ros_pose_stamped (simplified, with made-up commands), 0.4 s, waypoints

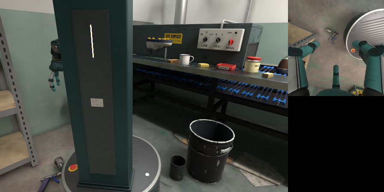R 164 340 614, 0 0 -100, -67 -75 0, 99, tips 0 -58 152, 50 29 152, -50 29 153. Base. Camera -710 -212 910, 93 7 -35, 9 -100 3
pose: {position: {x: 0.1640, y: 0.3398, z: 0.6139}, orientation: {x: -0.934, y: 0.356, z: 0.000, w: 0.002}}
gripper: {position: 0.0991}
thumb: {thumb_x: 0.0000, thumb_y: -0.0582, thumb_z: 0.1523}
index: {index_x: 0.0499, index_y: 0.0288, index_z: 0.1524}
middle: {middle_x: -0.0499, middle_y: 0.0288, middle_z: 0.1526}
base: {forward: 0.0000, left: 0.0000, turn_left: 0.000}

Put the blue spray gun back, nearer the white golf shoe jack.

pose: {position: {x: 0.1637, y: 0.3396, z: 0.5877}, orientation: {x: -0.935, y: 0.356, z: 0.000, w: 0.002}}
gripper: {position: 0.0994}
thumb: {thumb_x: 0.0000, thumb_y: -0.0578, thumb_z: 0.1523}
index: {index_x: 0.0503, index_y: 0.0288, index_z: 0.1524}
middle: {middle_x: -0.0504, middle_y: 0.0288, middle_z: 0.1525}
